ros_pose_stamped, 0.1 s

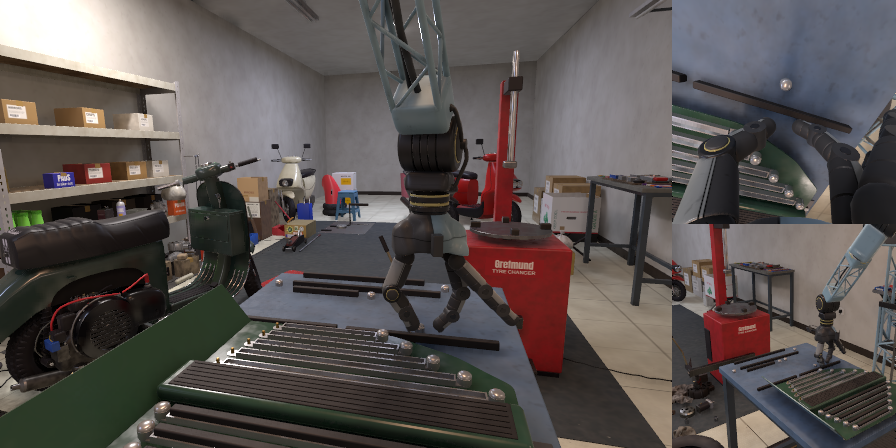R 466 -128 869, 0 0 -100, -99 -12 0, 21, tips 0 -23 176, 30 125 157, 0 21 178, -30 125 157. Camera 524 501 1142, 14 -97 -18, -99 -13 -2
pose: {position: {x: 0.4661, y: -0.1283, z: 0.8688}, orientation: {x: -0.750, y: 0.662, z: -0.002, w: 0.000}}
gripper: {position: 0.0211}
thumb: {thumb_x: 0.0000, thumb_y: -0.0232, thumb_z: 0.1759}
index: {index_x: 0.0303, index_y: 0.1248, index_z: 0.1569}
middle: {middle_x: 0.0000, middle_y: 0.0213, middle_z: 0.1785}
ring: {ring_x: -0.0303, ring_y: 0.1246, ring_z: 0.1572}

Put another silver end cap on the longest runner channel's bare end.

pose: {position: {x: 0.4691, y: -0.1543, z: 0.8663}, orientation: {x: -0.750, y: 0.662, z: -0.002, w: 0.001}}
thumb: {thumb_x: 0.0000, thumb_y: -0.0233, thumb_z: 0.1762}
index: {index_x: 0.0303, index_y: 0.1250, index_z: 0.1565}
middle: {middle_x: 0.0000, middle_y: 0.0214, middle_z: 0.1784}
ring: {ring_x: -0.0303, ring_y: 0.1243, ring_z: 0.1575}
